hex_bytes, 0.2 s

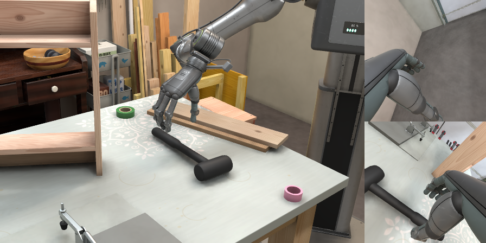R 19 575 1242, 0 100 0, -76 0 -65, 87, tips 17 3 148, 25 108 149, 4 108 149, -15 109 145, -32 107 130. L 962 453 811, 0 100 0, 26 0 97, 114, tips 18 13 147, 25 -124 148, 5 -124 149, -15 -125 145, -33 -123 122. Camera 675, 2 42 91, 100 -4 0

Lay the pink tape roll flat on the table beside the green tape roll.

A5A7E58008017F27023D98008008008008008008008008008008008008008008007FB7FE803800800800000800800800800800800800800800800800800800800800
